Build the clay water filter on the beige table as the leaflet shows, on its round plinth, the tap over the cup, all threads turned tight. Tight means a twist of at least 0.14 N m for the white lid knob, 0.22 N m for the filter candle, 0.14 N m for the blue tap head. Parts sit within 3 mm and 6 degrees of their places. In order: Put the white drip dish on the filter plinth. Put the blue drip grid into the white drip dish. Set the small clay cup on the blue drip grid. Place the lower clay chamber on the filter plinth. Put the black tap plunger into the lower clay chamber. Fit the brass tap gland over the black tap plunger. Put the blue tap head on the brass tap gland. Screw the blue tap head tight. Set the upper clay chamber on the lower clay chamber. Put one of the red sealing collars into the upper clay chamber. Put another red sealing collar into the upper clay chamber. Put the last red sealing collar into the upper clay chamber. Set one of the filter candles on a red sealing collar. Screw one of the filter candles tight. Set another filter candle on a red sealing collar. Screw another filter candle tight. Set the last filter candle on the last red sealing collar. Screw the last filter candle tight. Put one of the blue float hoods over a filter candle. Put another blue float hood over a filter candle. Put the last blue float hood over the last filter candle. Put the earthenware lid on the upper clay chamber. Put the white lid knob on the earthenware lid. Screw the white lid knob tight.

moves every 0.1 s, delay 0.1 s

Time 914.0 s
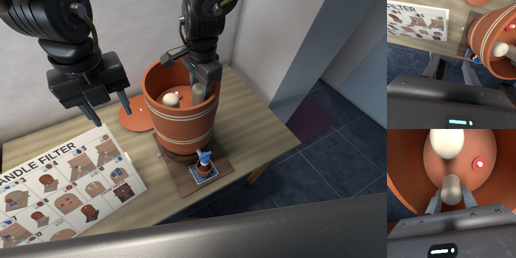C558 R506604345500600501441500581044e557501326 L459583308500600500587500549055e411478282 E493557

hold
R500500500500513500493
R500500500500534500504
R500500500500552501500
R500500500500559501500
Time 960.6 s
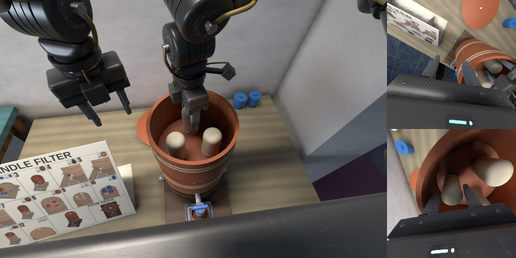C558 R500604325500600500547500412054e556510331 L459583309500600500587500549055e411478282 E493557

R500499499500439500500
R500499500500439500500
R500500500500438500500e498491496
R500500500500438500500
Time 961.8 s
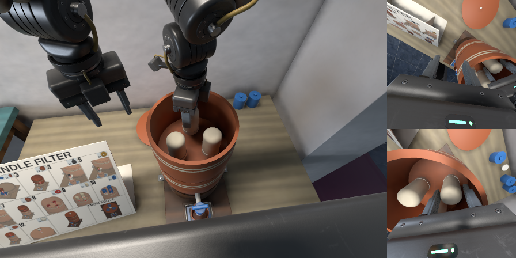C557 R500604325500600500512500599054e554502326 L459583309500600500587500549055e412478282 E493557

R500499500500439500500
R500500499500451500484
R500500500500473500500
hold
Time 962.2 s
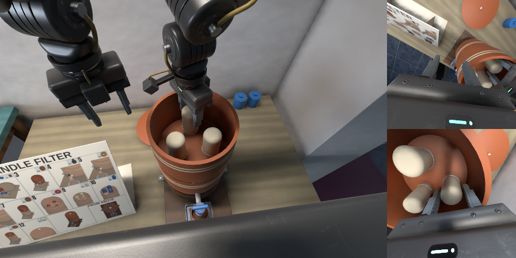C557 R500604325500600500438500578054e552499324 L459583309500600500587500549055e412478282 E493557

hold
hold
hold
R500500500500513500493
R500500500500536500504e501502502
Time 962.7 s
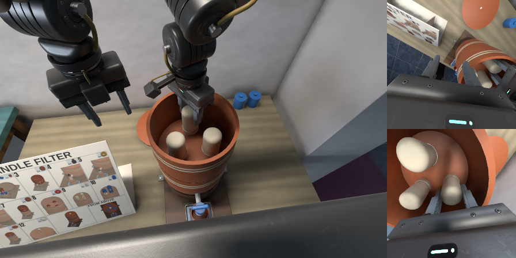C557 R500604325500600500432500574044e552499324 L459583309500600500587500549055e412478282 E493557

R500500500500555500500
R500500500500562500500
R500500500500563500500e503507505
R500500500500563500500
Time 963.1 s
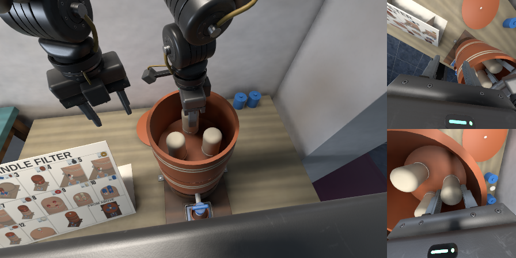C557 R500604324500600500489500599044e553501325 L459583309500600500587500549055e412478282 E493557

R500500500500563500500
R500500500500563500500e504507504
R500500501500563500500
R500500501500564501500
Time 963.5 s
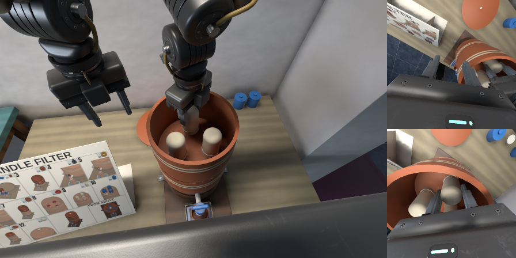C558 R500604324500600500568500573044e554504327 L459583309500600500587500549055e412478282 E493557

R500500501500564501500e503507505
R500500501500563501500
R500500501500563501500
R500500501500564501500e504507504
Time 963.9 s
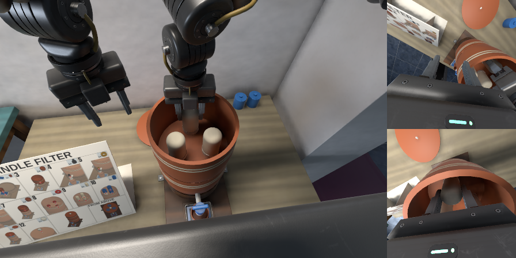C557 R500604324500600500600500495044e555507329 L459583309500600500587500549055e412478283 E493557

R500500501500564501500
R500500501500563501500
R500500501500563501500
R500500501500563501500e503506503
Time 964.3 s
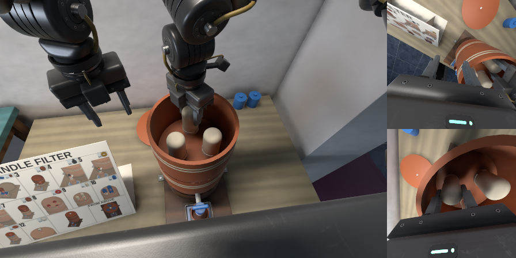C557 R500604324500600500560500420044e556510331 L459583309500600500587500549055e412478283 E493557

R500500501500559501500
R500500500500553500500
R500500500500543500500
R500500500500530500500
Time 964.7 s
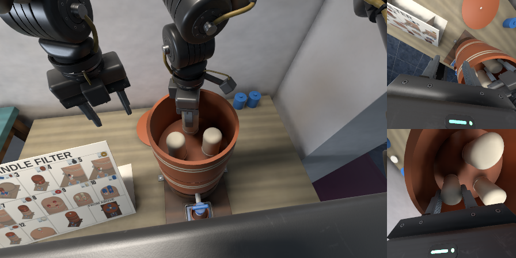C557 R500604325500600500484500401044e556513332 L459583309500600500587500549055e412478283 E493557

R501500500500518500500
hold
hold
hold
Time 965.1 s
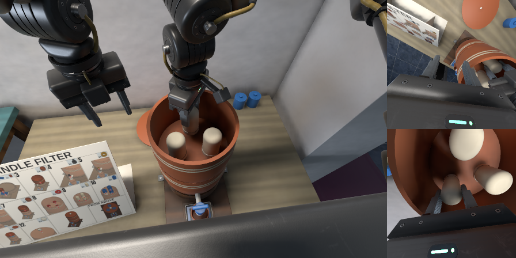C557 R500604325500600500457500410044e557514333 L459583309500600500587500549055e412478283 E493557

R500500500500501500510
hold
hold
hold
hold
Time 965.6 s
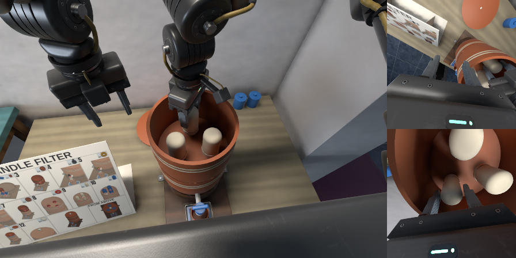C558 R500604325500600500456500410054e557514333 L459583309500600500587500549055e412478282 E493557

R500499500
hold
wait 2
R500490500
R500478500
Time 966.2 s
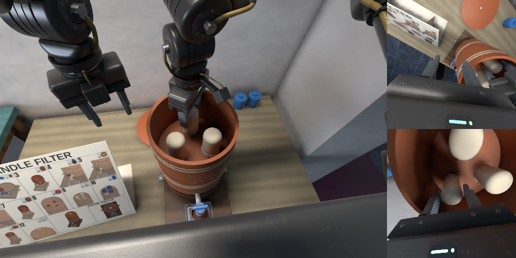C558 R500604325500600500456500410054e557514333 L459583309500600500587500549055e412478282 E493557

R501464502e507471487
R502457506501498500522e508459479
R506458521501491500500e510461478
R510465537502484500500e511473484
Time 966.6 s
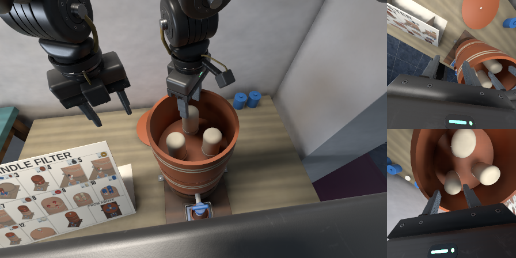C558 R500592326500600500456500410054e559504328 L459583309500600500587500549055e412478282 E493557

R513483553502476499500e508489493
R516500560503470499500e502500500
R516512563504467498500
R516515562504466498500
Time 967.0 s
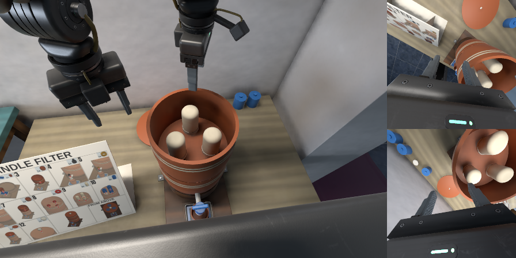C557 R504584344500600503485503401076e562497324 L459583309500600500587500549055e411478282 E493557

R515521559504466497500
R515526557504466497500
R513535553504466497500
R512542548504467496500e492536517
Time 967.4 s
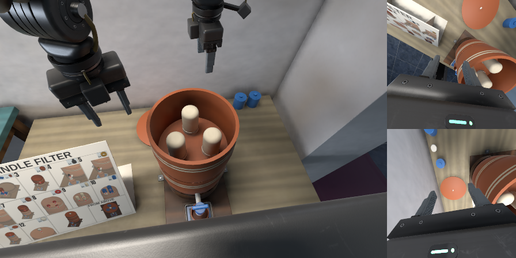C557 R510591368501600507531507405076e559503328 L459583309500600500587500549055e412478282 E493557

R510551540504467496500e495545520
R508557531504467495500e497550519
R505562522504466495500e499550516
R503564513504466495500e500551514
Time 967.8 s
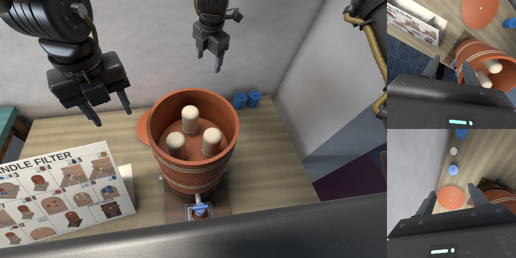C558 R514609384501599512570508429076e556519334 L459583309500600500587500549055e412478282 E493557

R501565506504467494500e499550511
R500565502504468494500e498549508
R499564500503472495500e496546505
R499562499502478496500e495547503
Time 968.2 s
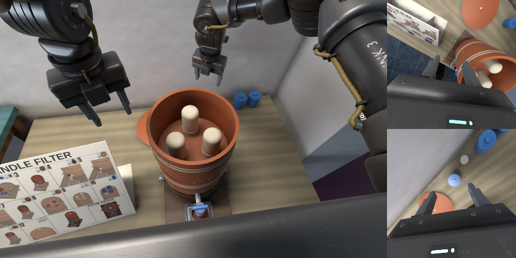C558 R515634388502598517594504467076e555538339 L459583309500600500587500549055e411478282 E493557

R499549500502487498500e496538500
R500535499501494499500
R500517500
hold
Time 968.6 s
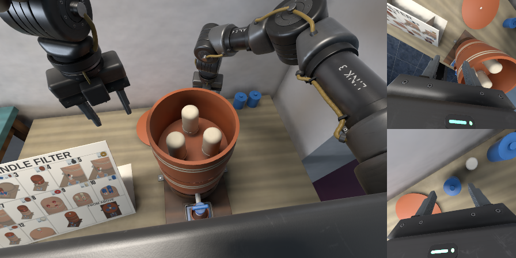C558 R515654388502598520599501488076e553553339 L459583309500600500587500549055e412477282 E493557

hold
R500500499
hold
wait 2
R499508498
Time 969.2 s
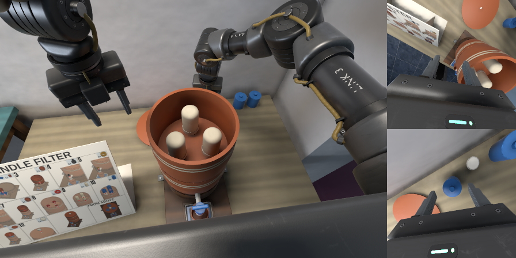C558 R515656388502598520599500488076e553554339 L459583309500600500587500549055e411477282 E493557

R498517496
R498523496500499499500
R499523499e497523496
R500522500
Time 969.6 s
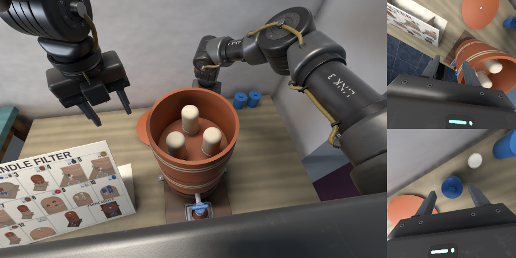C558 R515662387503598520599500489076e551558339 L459583309500600500587500549055e411477282 E493557

R501519500
R500512500
hold
hold
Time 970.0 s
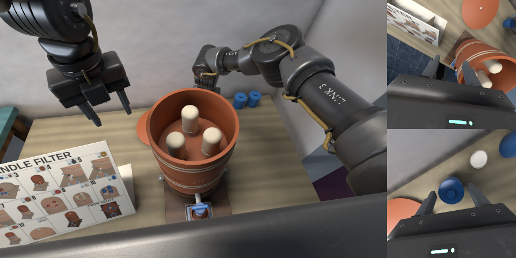C558 R515669387503598520599500489076e550566338 L459583309500600500587500549055e411477282 E493557

R500499500500500500476
hold
hold
hold
R500500499
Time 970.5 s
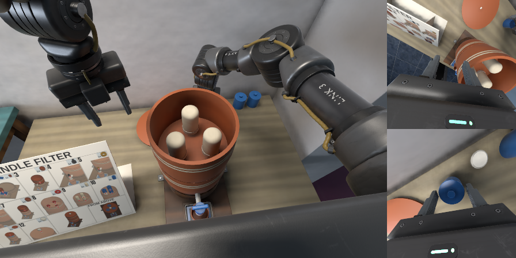C558 R515669387503598520599500489061e550566338 L459583309500600500587500549055e411477282 E493557

hold
hold
R500500500500500500497
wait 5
R500495500
R500488500
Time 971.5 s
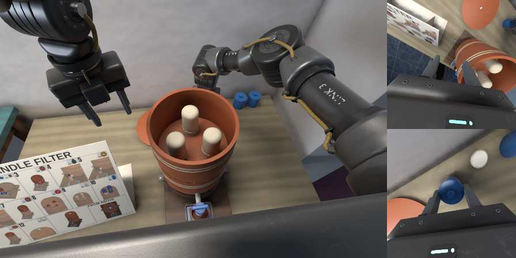C558 R515669387503598520599500489054e550566338 L459583309500600500587500549055e411478282 E493557

R500474501
R500460500
R500446500
R500438499
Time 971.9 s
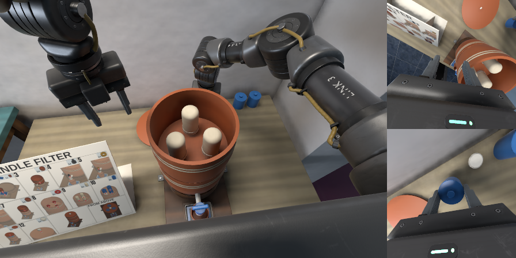C558 R515659387503598520599500489054e552559339 L459583309500600500587500549055e412478282 E493557

R500434499
R501433499
R500434498
R499434496e506453493
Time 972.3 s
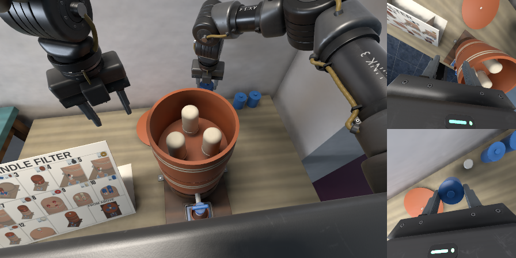C558 R515634387503598520599500489054e558541340 L459583309500600500587500549055e411478282 E493557

R497435491
R496435486
R495439478e504452485
R493442471e503449481
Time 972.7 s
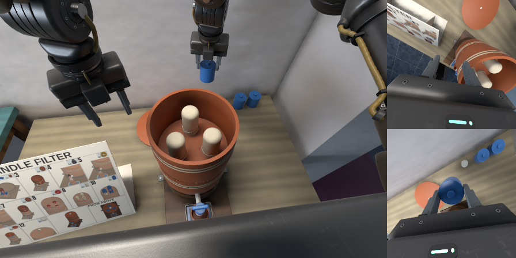C558 R514609384502598520599500489054e560524336 L459583309500600500587500549055e412478282 E493557

R491446463e502448477
R489451457e502455477
R488457451e501455474
R487464447e500460474
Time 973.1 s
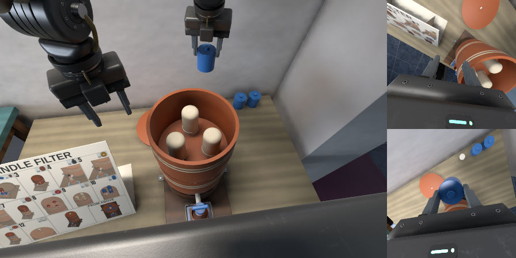C558 R511587371503598520599500489054e562504328 L459583309500600499587500549055e412478282 E493557

R486470443e499467476
R485474441e497469475
R485477440e494468472
R485483440e492474475
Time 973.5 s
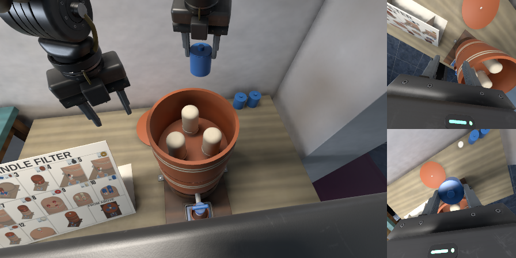C558 R506574349503598521599500489054e561489318 L459583309500600499587500549055e411478282 E493557

R486503445e488489488
R488523455
R493533473
R496530489
